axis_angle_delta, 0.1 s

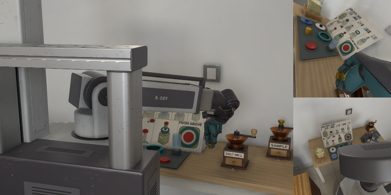R 490 -300 105, 0 0 -100, 86 50 0, 20, tips 14 29 122, 24 64 123, 6 65 122, -8 28 66, -17 30 57. Base. Camera -942 -459 594, 94 28 -21, 29 -96 0

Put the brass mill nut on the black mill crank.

position: 1.9 -3.1 4.2; rotation: 0.00 -0.02 -1.00 2.5; gripper: 0.5; thumb: 0.3 1.6 -0.5; index: -0.1 -0.8 -0.2; middle: 0.0 -0.6 -0.2; ring: 0.0 0.0 -0.2; little: 0.1 0.0 0.1
base: 0.0 0.0 0.0
